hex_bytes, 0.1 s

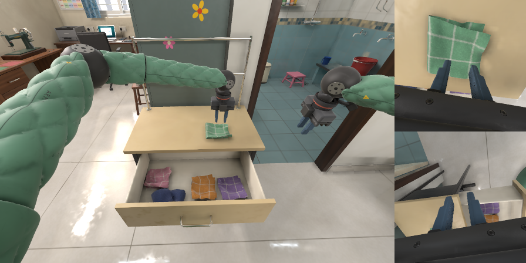R 416 393 495, -1 98 20, 3 20 -98, 25. L 119 481 679, 0 100 0, 100 0 -4, 33. Base. Head 0 39. Camera 1365, 0 64 77, 100 0 0

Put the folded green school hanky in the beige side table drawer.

800800800800800800C6681074A8167FC8078039E3800800800800800
